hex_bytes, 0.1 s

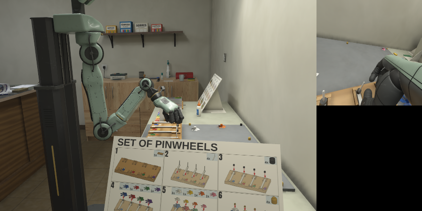R 80 401 1307, 21 97 11, 68 -7 -73, 12, tips 23 34 129, 23 78 130, 8 53 88, -13 49 78. Base. Camera 498, -1 22 98, 100 2 0

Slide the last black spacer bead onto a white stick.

8548117B9800800800E57800800800800800800800800800800802813800800800
